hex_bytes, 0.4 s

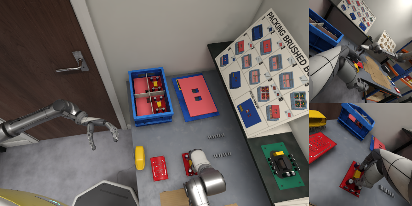R 185 934 186, 2 100 3, -16 -3 99, 20, tips 14 26 135, 16 77 136, 7 47 80, -11 43 71. L -218 813 246, 37 21 -91, -92 0 -38, 81, tips 11 -2 134, 24 -100 135, 6 -99 135, -11 -100 132. Base. Camera 1766, 0 88 48, 100 0 0

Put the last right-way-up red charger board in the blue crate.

7FF7FE882800800800FFF8148877EA8147777EC8018007F2800800800800800800800800800371800800800800800800800800800800800800800800800
